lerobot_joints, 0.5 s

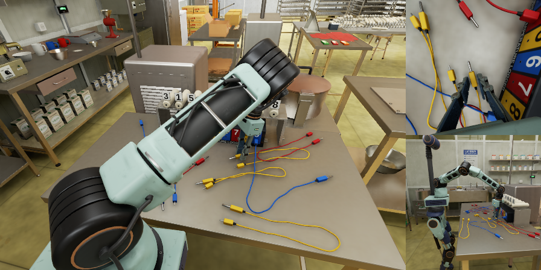R joints 48 65 39 73 -35 60 -124, 554 -234 873, -7 13 -99, 89 46 0, 25. Torso joints 425. Base. Camera -110 -181 1465, 79 13 -60, 14 -99 -3
{"j1.pos": 48.1, "j2.pos": 65.5, "j3.pos": 38.5, "j4.pos": 73.2, "j5.pos": -34.6, "j6.pos": 60.5, "j7.pos": -123.8, "grip.pos": 18, "t1.pos": 425.0, "forward.pos": 0.0, "left.pos": 0.0, "turn_left.pos": 0.0}

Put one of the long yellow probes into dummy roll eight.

{"j1.pos": 47.8, "j2.pos": 66.0, "j3.pos": 38.4, "j4.pos": 72.5, "j5.pos": -34.6, "j6.pos": 60.9, "j7.pos": -123.9, "grip.pos": 0, "t1.pos": 424.5, "forward.pos": 0.2, "left.pos": 0.0, "turn_left.pos": 0.0}
